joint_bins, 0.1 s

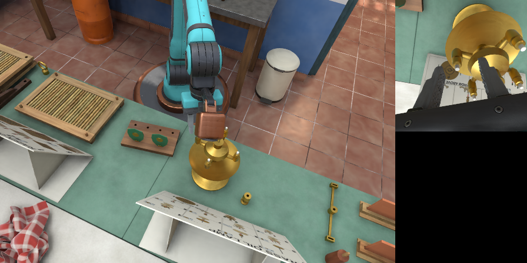R joints -27 -3 102 1 66 -4, 613 285 218, 22 13 -97, -51 86 0, 48. Camera 1095 395 890, -56 -14 -81, -34 94 8

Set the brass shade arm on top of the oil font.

120 126 128 128 128 128 112
